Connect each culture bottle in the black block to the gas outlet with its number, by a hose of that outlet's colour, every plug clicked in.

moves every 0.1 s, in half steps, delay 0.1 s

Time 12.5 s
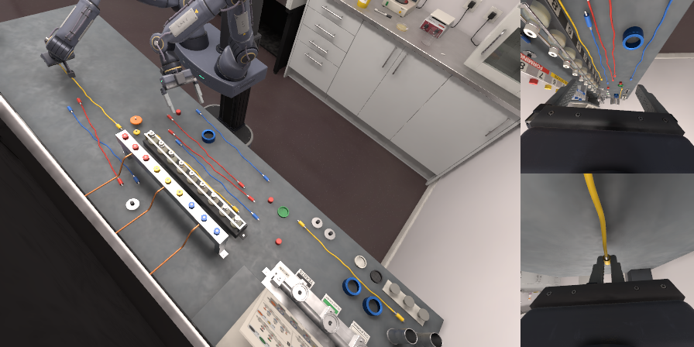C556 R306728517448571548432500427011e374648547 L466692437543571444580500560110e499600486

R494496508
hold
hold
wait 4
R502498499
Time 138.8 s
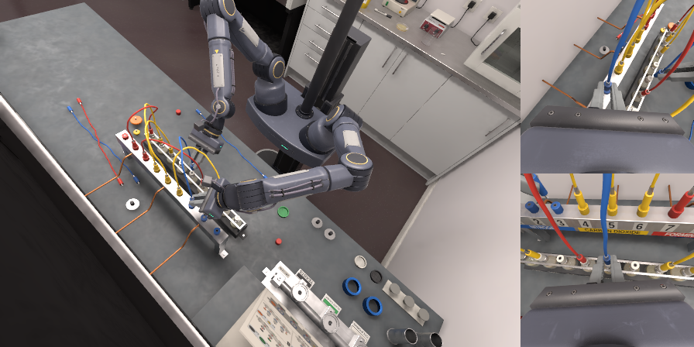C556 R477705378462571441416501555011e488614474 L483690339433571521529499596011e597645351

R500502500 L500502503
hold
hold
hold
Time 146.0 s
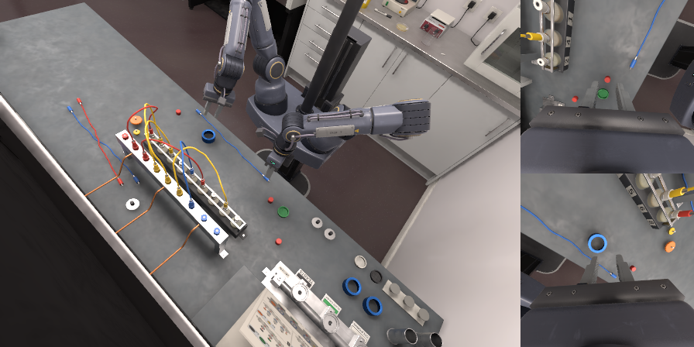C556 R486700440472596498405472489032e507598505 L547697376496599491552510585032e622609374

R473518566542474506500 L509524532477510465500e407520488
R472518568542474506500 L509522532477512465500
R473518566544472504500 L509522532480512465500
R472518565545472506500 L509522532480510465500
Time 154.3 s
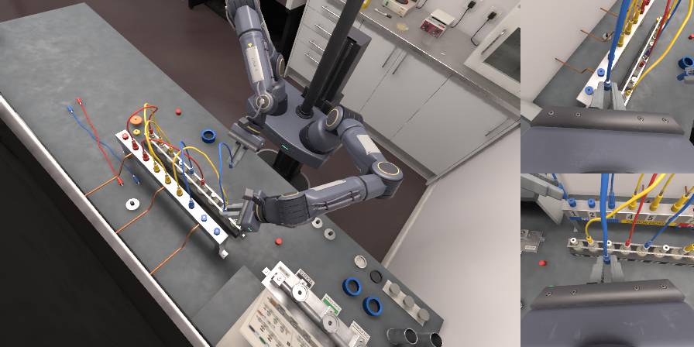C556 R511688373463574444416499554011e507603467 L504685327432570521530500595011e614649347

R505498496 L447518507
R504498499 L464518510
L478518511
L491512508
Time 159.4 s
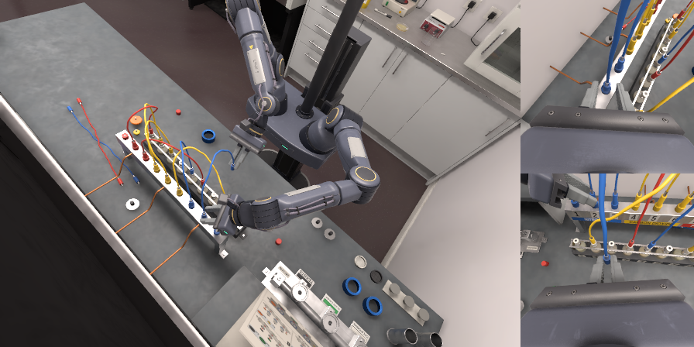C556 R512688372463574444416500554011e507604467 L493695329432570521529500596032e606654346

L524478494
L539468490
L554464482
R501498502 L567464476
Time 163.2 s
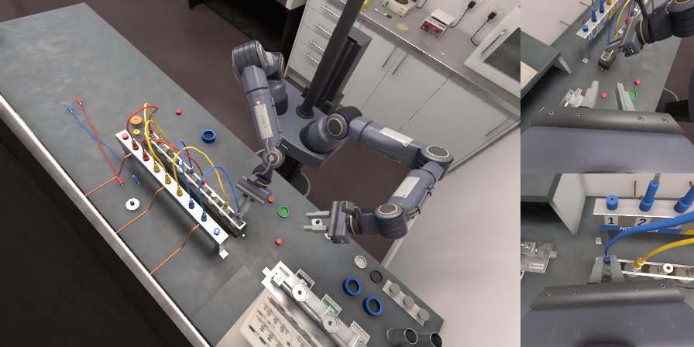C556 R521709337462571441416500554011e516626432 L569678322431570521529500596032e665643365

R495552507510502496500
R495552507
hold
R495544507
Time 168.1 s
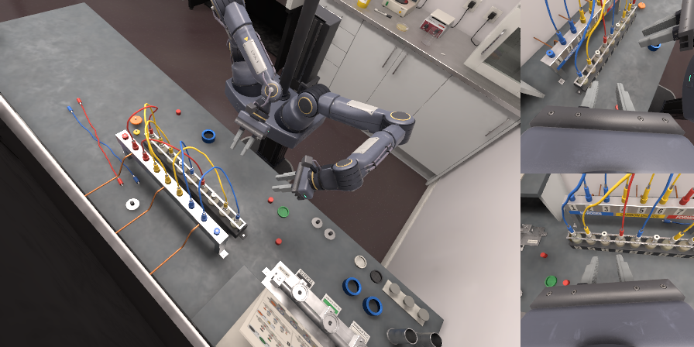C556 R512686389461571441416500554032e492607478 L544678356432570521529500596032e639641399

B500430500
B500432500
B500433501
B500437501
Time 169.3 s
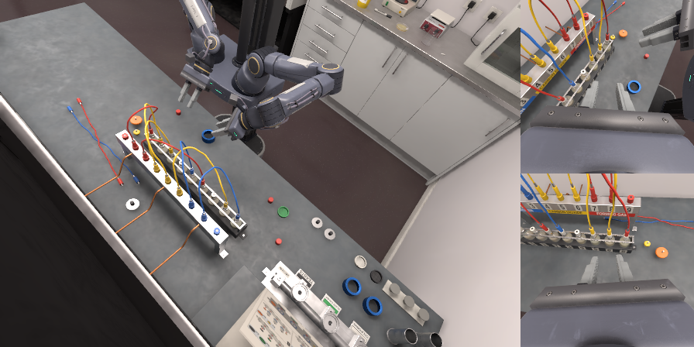C556 R462686435462570440416500554032e442607523 L494678402432570520529500596032e590641445

hold
R491502505504496502505
R475504511510492502500
R451510517518488503500
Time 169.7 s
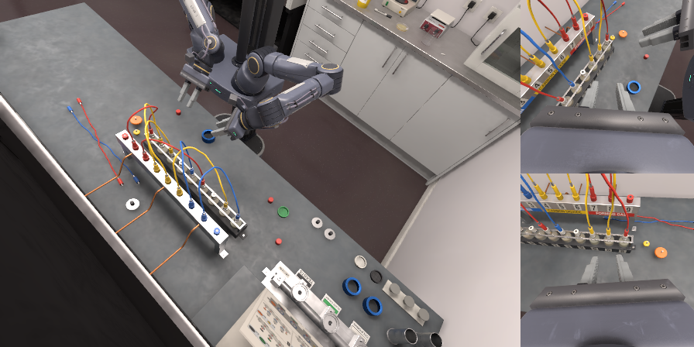C556 R462686435462571441415499553032e441607524 L494678402432570520529500596032e589641446

R435514520527482506500
R418520525534476508500
R408522528538472507500
R403522529541472507500
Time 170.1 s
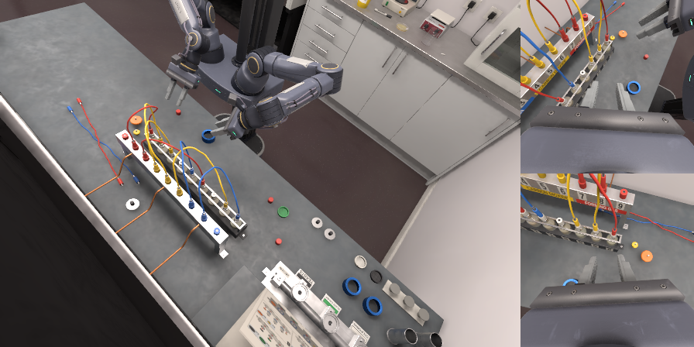C556 R449689439466580450410487541037e432608528 L494678402432570520529500596032e589641446

R406522529540472510500e444526509
R405522531540470510500
R403522532539470508500
R400520532540470510500
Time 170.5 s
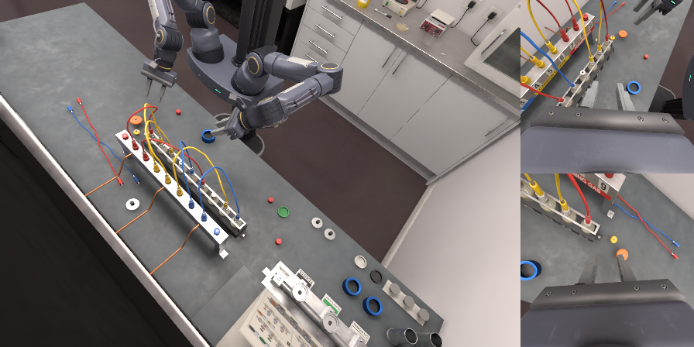C556 R426695445470591471405472511037e418614531 L494678402432570520529500596032e589641446

R402522531540470510500
R402520531540472510500
R402518531540472510500
R399518530540472510500e474540480
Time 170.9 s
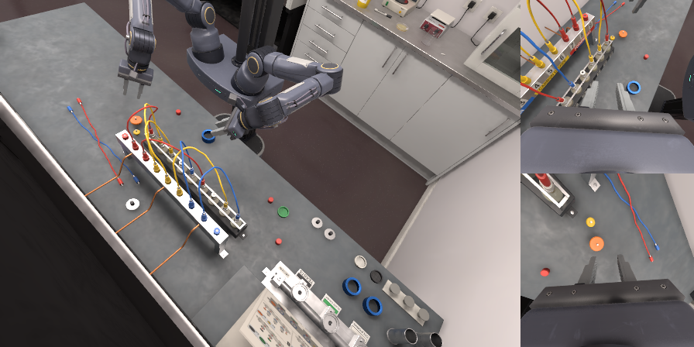C556 R407699450468594490407467485037e413619530 L494678402432570520529500596032e589641446

R399518530539470508500e476542479
R402518531539470508500e482542476
R402516531539470511500
R399516530540472510500
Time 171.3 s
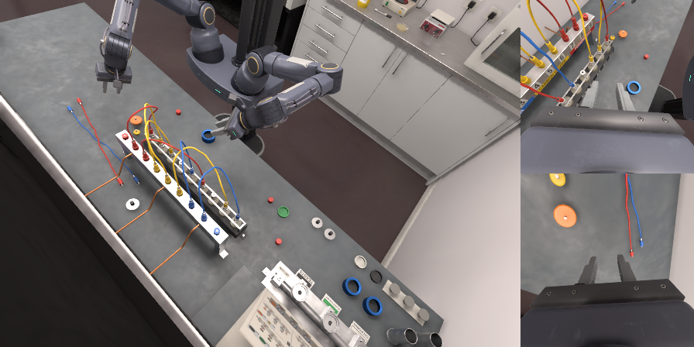C556 R386703456463592510415471457037e408627526 L494678402432570520529500596032e590641446

R399514528540472510500
R399516528540470510500
R402516528538470509500
R408518525535474509500
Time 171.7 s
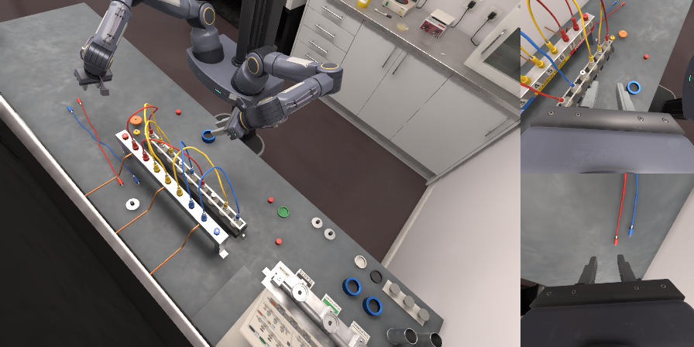C556 R364707462453584529428483432037e406636520 L494678402432570520529500596032e590641446

R415522522534476508500
R434534518527480506500
R455544513515486505500
R477552507508492503500e491544489
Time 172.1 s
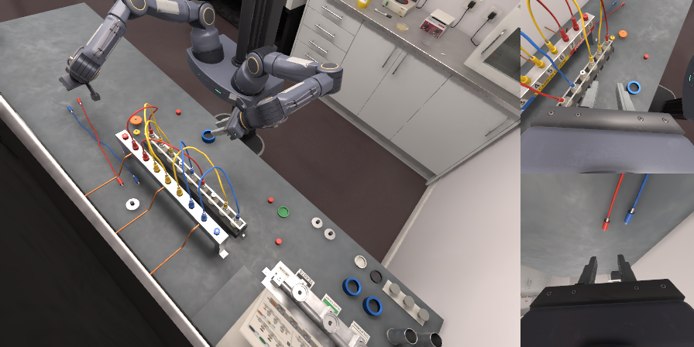C556 R346712467443573539442498419037e405647515 L494678402432570520529500596032e590641446

R493556504
R500552503
R500538503
R501522502
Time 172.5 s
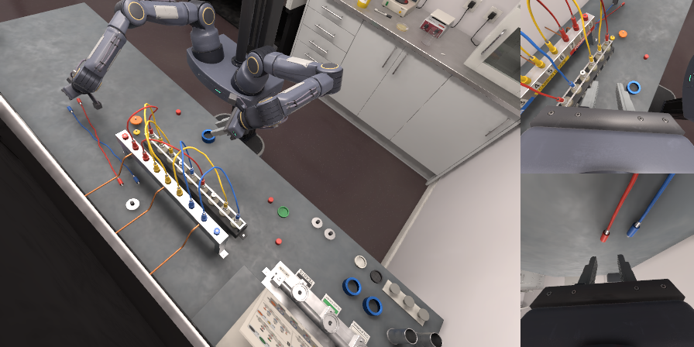C556 R343724467441570540445501417037e404654513 L494678402432570520529500596032e590641446

R501510502
hold
hold
hold
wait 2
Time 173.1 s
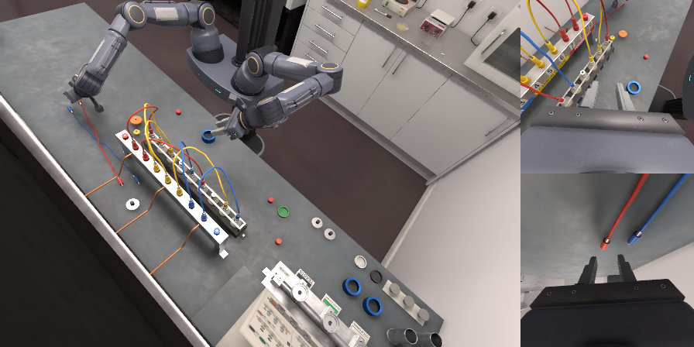C556 R343727467441571539445500417037e404656512 L494678402432570520529500596032e590641446

R500498503
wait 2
R498504504
R498512504
R500522506
R500526506
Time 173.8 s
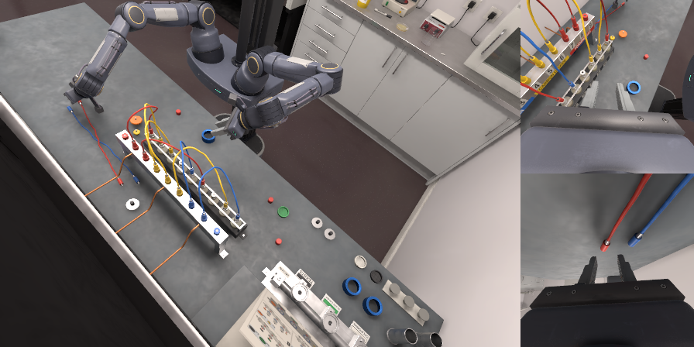C556 R343729468441571539445500417037e403657512 L494678402432570520529500596032e590641446

R501528504
R500524503
R500516503
R500510503
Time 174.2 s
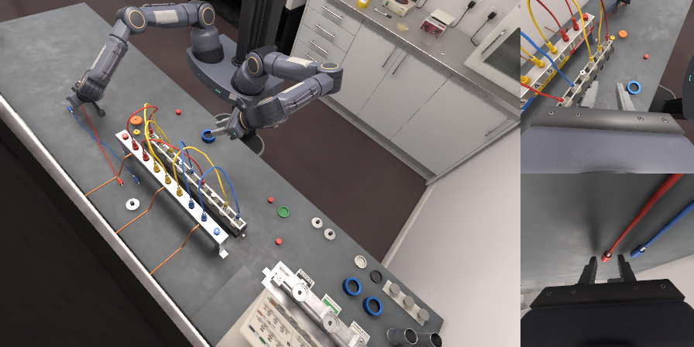C556 R343734468441571539445500417037e403660512 L494678402432570520529500596032e590641446

hold
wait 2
R500498503500500500463
hold
hold
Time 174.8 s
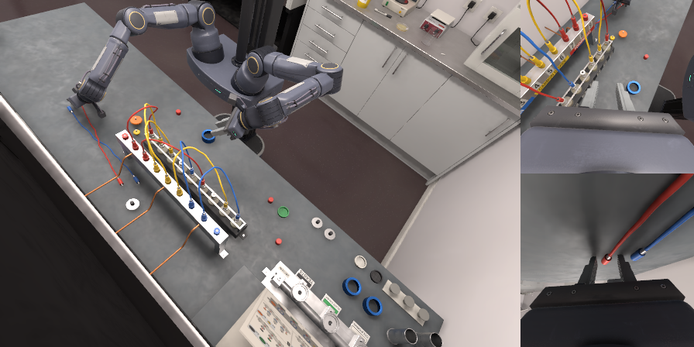C556 R343735468441570539445500417037e403661511 L494678402432570520529500596032e590641446

hold
hold
hold
hold
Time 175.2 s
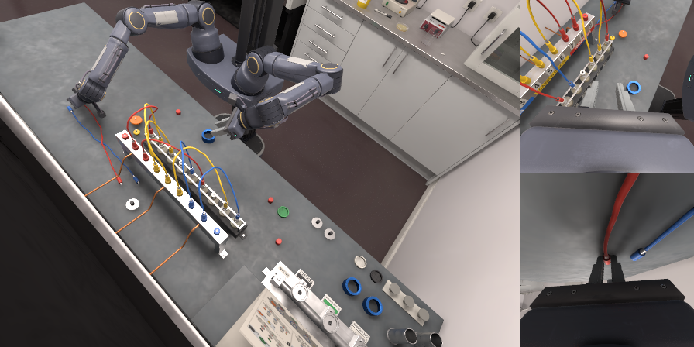C556 R343735468441570539445500417012e403661511 L494678402432570520529500596032e590641446

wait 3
R500496506
R501492510
R502484517
R504478526
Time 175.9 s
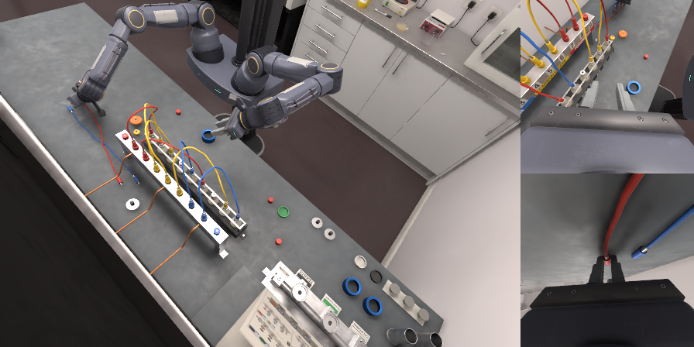C556 R343734469441570539445500417012e403660512 L494678402432570520529500596032e590641446

R503476540
R504478553
R506482564e479452548
R508486573e480452553
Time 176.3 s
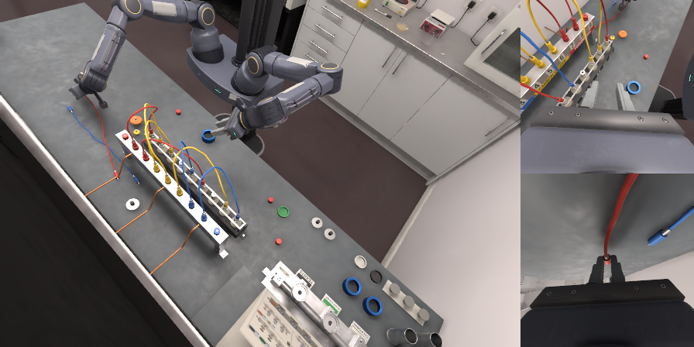C556 R344729479441570539445500417012e399648521 L494678402432570520529500596032e590641446

R509488577e482452556
R508486578
R508488581
R509490580
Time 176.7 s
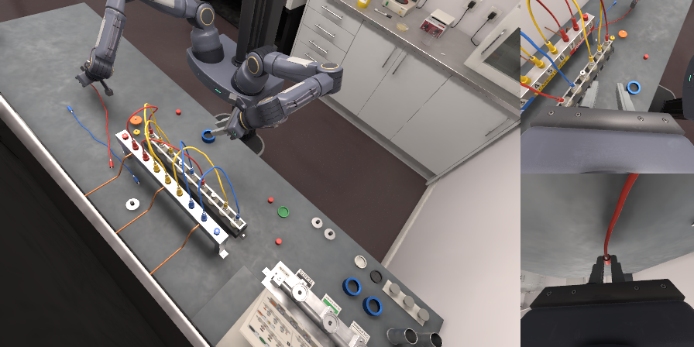C556 R346727494441570539445500417012e397639530 L494678402432570520529500596032e590641446

R509488580
R509486580
R508488578
R508488578
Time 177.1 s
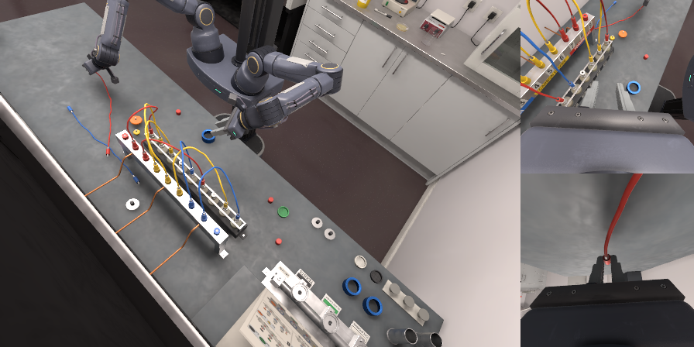C556 R348724512441570539445500417012e397628544 L494678402432570520529500596032e590641446

R508488578e505470554
R509488583e506470556
R509488580e509470553
R508488576
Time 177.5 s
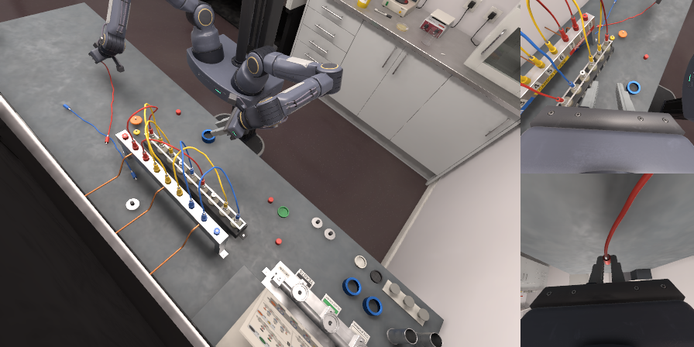C556 R349722529441571539445500417012e398621555 L494678402432570520529500596032e589641446

R507490568
R506492558
R504494541
R503496527
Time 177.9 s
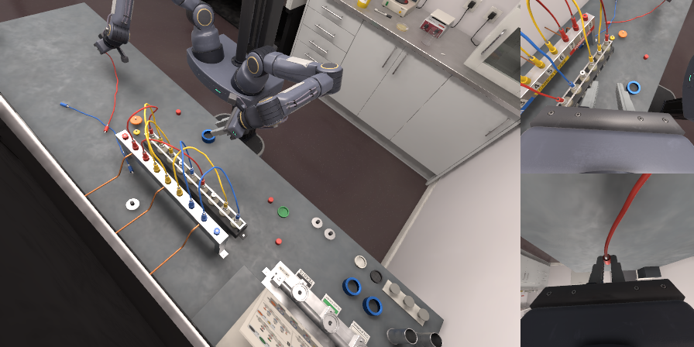C556 R351721540441570539445500417012e401617561 L494678402432570520529500596032e589641446

hold
R500498506
hold
hold
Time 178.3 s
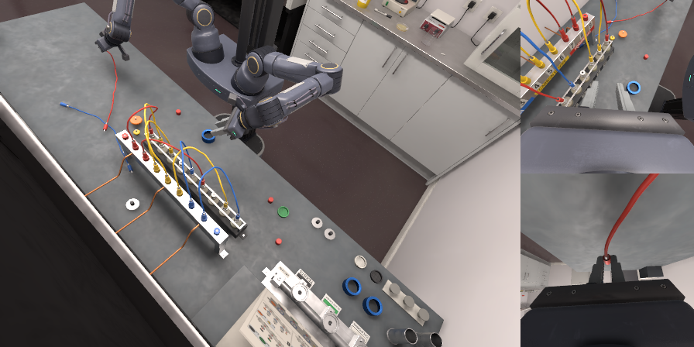C556 R351720542441570539445500417012e401616563 L494678402432570520529500596032e589641446

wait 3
B500498500
B500490500
B500477500
B500462500
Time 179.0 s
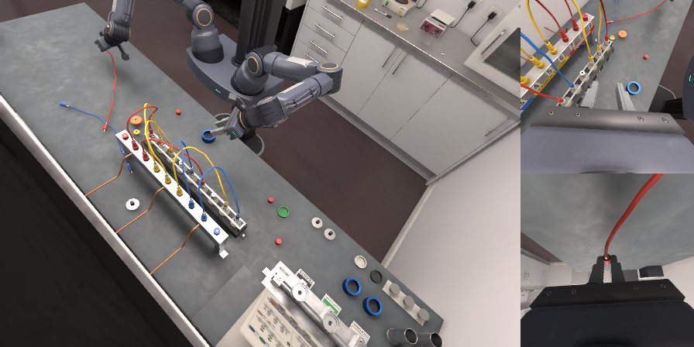C556 R350720543441570540445500417012e400616564 L493678403432570520529500596032e588641447

B499451500
B499446501
B499446501
B500455500
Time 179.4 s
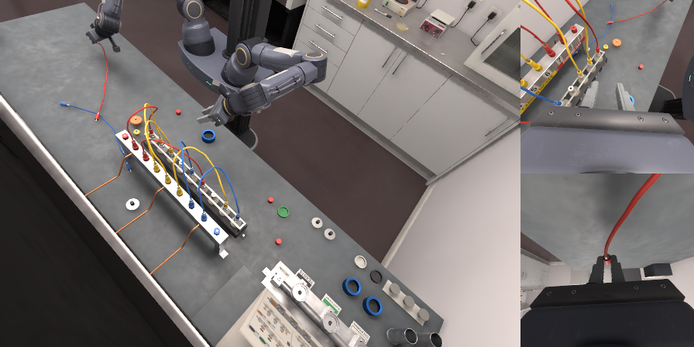C556 R335720557441570539445500417012e386616578 L479678417432570520529500596032e574641460

B500469500
B500485500
hold
hold
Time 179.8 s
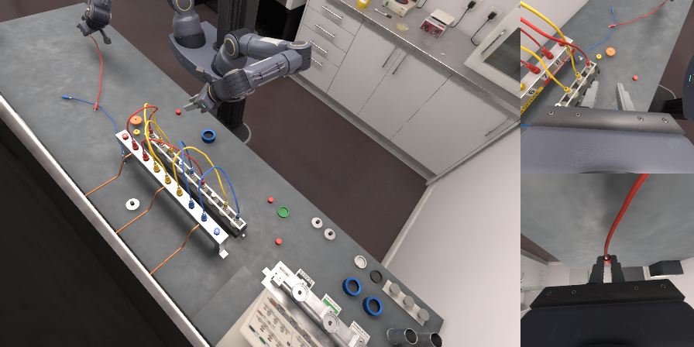C556 R324721567441571539445500417012e376616587 L468678427432571520529500596032e564641470

hold
hold
R500500503
hold
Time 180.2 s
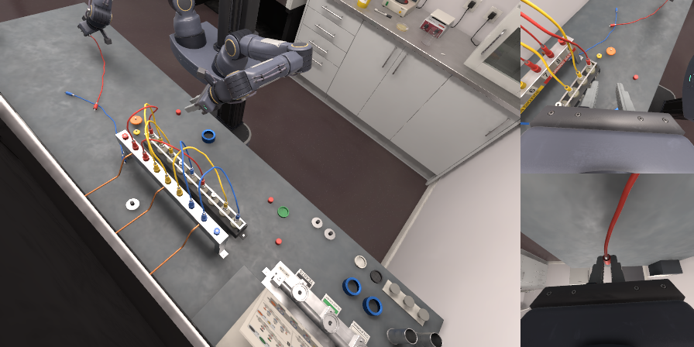C556 R325720566441570539445500417012e376616587 L469678426432570520529500596032e564641469

hold
L491502505496504498496
L480506510490508495500
L459514517482514492500
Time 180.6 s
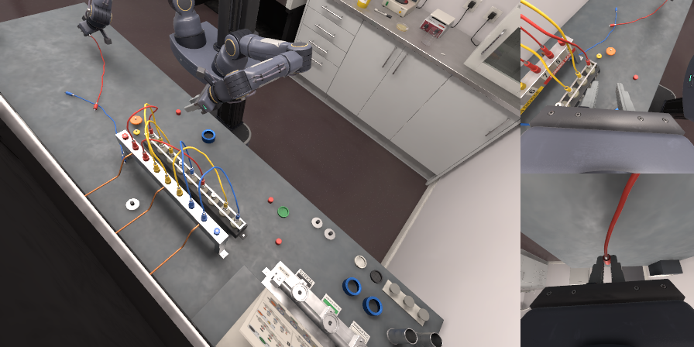C556 R325720566441570539445500417012e376616587 L468679426432571520530501595032e564641469

L442520525474520488500
L426524531467526487500
L419526532463530485500
L414528533461532483500
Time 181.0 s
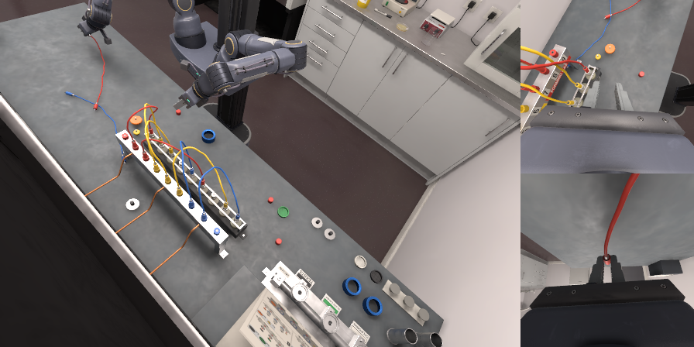C556 R325720566441570539445500417012e376616587 L454684431442580515546517587028e552636463

L416526532463530482500e418480468
L416526532461530483500
L413526531461530483500
L417524530461530483500
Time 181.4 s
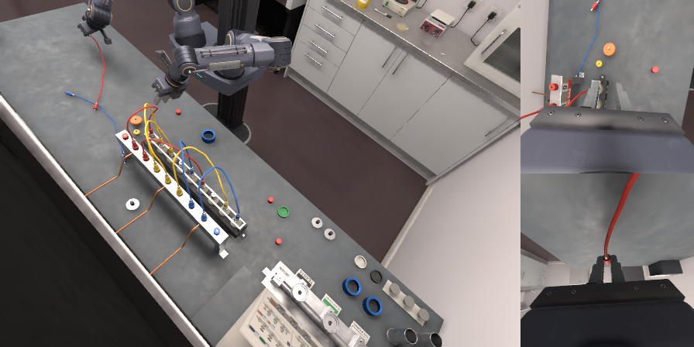C556 R325720566441570539445500417012e376616587 L435690438456590503568531567028e534631457

L414524530461530483500
L414526530463530485500e392500483
L414524530463530485500e390506487
L413524531461532483500e384508495
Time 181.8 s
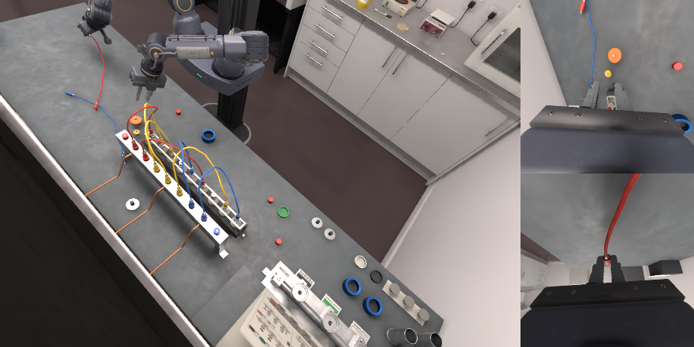C556 R325720566441570539445500417012e376616587 L417696444466593486584537540028e512630454

L412522530461532483500
L413522529461530483500
R501498502 L413522529461530483500
L412522530461532483500
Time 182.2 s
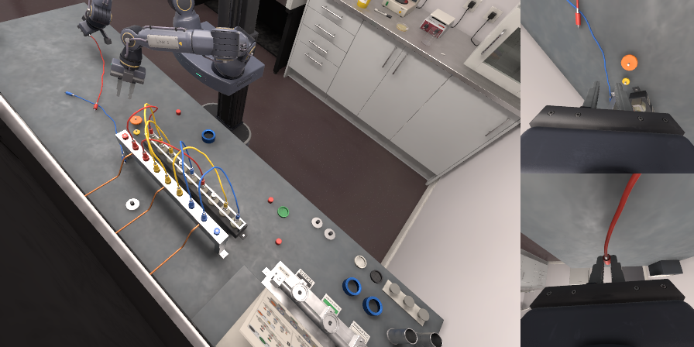C556 R325720566441571539445500417012e376616587 L398701450472590467594532509028e487632457

L412522530461532483500e389528534
L412520530463530485500e394534540
L412522530463530485500
L413524529464530484500
